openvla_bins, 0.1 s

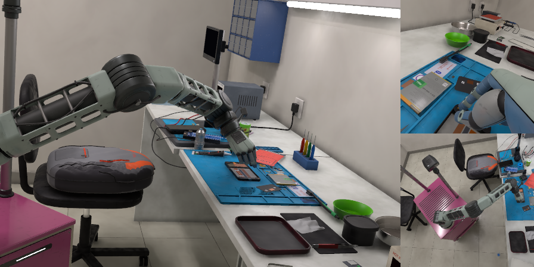R 165 95 1590, 33 84 43, 41 29 -87, 0, tips 13 30 105, 14 45 106, 6 36 62, -8 34 55, -18 33 50. Camera 521, 13 -96 -25

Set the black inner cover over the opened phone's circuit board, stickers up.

131 130 119 128 125 127 74 128 126 128 128 130 128 128 128 128 128 128 128 128 128 128
